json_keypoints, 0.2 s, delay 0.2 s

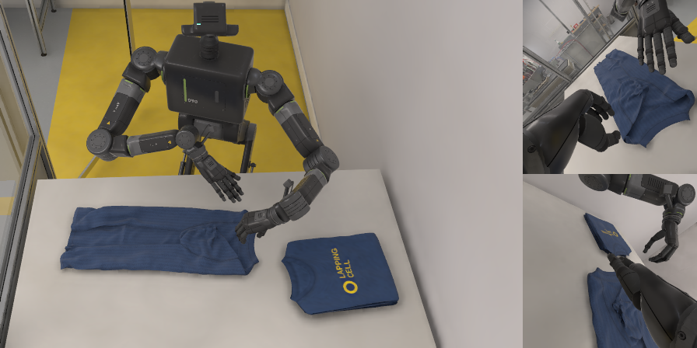R 312 120 917, 7 14 -99, 46 87 16, 29, tips 58 102 76, 26 141 99, 4 150 106, -18 145 98, -40 123 85. L 513 277 973, 1 -5 -100, -13 99 -5, 30, tips 15 -24 124, 21 -69 125, 4 -70 125, -13 -70 122, -28 -71 109. Base. Camera 1531 393 2465, -65 -7 -76, -19 98 8
{"right": {"points": [304.0, 103.3, 1035.2, 300.9, 99.0, 912.8, 323.3, 141.8, 920.5], "thumb": [58.5, 101.9, 75.9], "index": [26.2, 141.4, 99.5], "middle": [4.1, 150.2, 106.2], "ring": [-17.6, 144.6, 97.9], "little": [-40.3, 123.0, 84.9]}, "left": {"points": [512.1, 283.2, 1092.9, 509.6, 301.6, 971.7, 516.0, 251.7, 974.4], "thumb": [15.1, -24.3, 124.1], "index": [20.7, -69.4, 125.5], "middle": [3.9, -69.8, 125.2], "ring": [-12.6, -69.7, 121.7], "little": [-27.9, -71.4, 109.3]}, "base": [0.0, 0.0, 0.000]}

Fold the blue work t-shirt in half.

{"right": {"points": [304.0, 103.3, 1035.2, 285.5, 69.7, 907.5, 338.7, 171.1, 925.8], "thumb": [20.1, -7.7, 124.5], "index": [21.5, 106.1, 124.4], "middle": [4.2, 107.0, 125.2], "ring": [-13.0, 112.5, 119.9], "little": [-28.9, 105.1, 101.5]}, "left": {"points": [512.1, 283.2, 1092.8, 509.6, 301.4, 971.6, 516.0, 251.9, 974.3], "thumb": [14.5, -23.7, 124.3], "index": [20.7, -70.0, 125.4], "middle": [4.0, -70.4, 125.1], "ring": [-12.7, -69.7, 121.8], "little": [-27.9, -71.5, 109.3]}, "base": [0.1, 0.0, 0.000]}
